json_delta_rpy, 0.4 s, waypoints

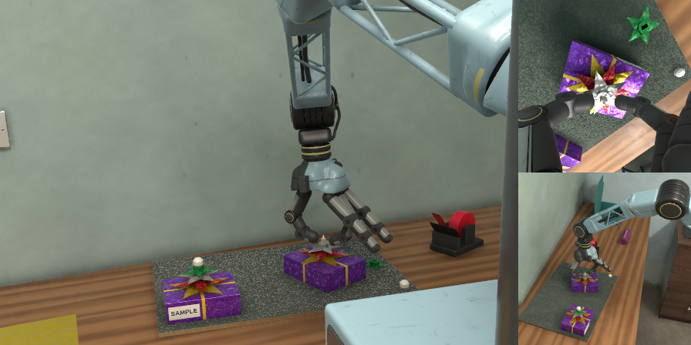R 837 15 84, -6 -5 -100, -73 -68 8, 27, tips 0 -26 158, 30 124 157, 0 24 161, -30 124 157. Camera -253 371 509, 95 -20 -23, -21 -98 -5

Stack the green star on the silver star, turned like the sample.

{"arm": {"position": {"x": 5.1, "y": -31.0, "z": 26.6}, "rotation": {"roll": 0.0, "pitch": 0.0, "yaw": 1.3}, "thumb": {"thumb_x": 0.0, "thumb_y": 0.2, "thumb_z": 0.1}, "index": {"index_x": 0.0, "index_y": -0.5, "index_z": 0.3}, "middle": {"middle_x": 0.0, "middle_y": 0.8, "middle_z": 0.0}, "ring": {"ring_x": 0.0, "ring_y": 0.1, "ring_z": -0.1}}}
